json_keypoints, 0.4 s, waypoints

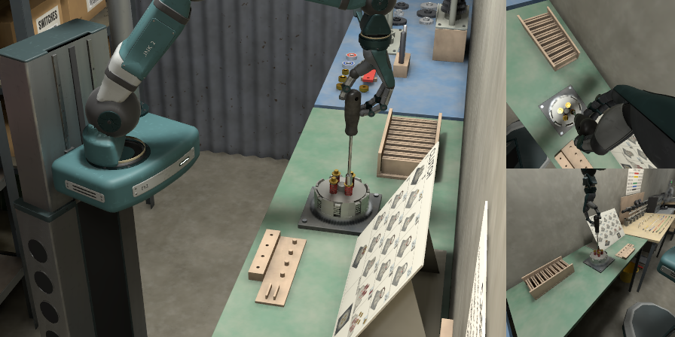R 470 303 296, -51 -32 -80, 68 42 -60, 38, tips 15 20 124, 24 72 125, 7 75 126. Base. Camera 1182 -1097 1041, -50 71 -50, 83 56 -2
{"arm": {"points": [531.8, 340.8, 391.5, 450.9, 290.9, 312.8, 490.1, 315.1, 278.2], "thumb": [15.2, 20.5, 124.2], "index": [24.2, 71.6, 125.4], "middle": [6.5, 74.6, 125.5]}, "base": [0.0, 0.0, 0.000]}

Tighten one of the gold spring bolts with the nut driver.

{"arm": {"points": [536.5, 273.0, 391.0, 453.2, 306.5, 308.4, 485.0, 293.6, 282.4], "thumb": [16.1, 31.1, 122.4], "index": [23.0, 66.2, 124.6], "middle": [5.7, 66.9, 123.6]}}
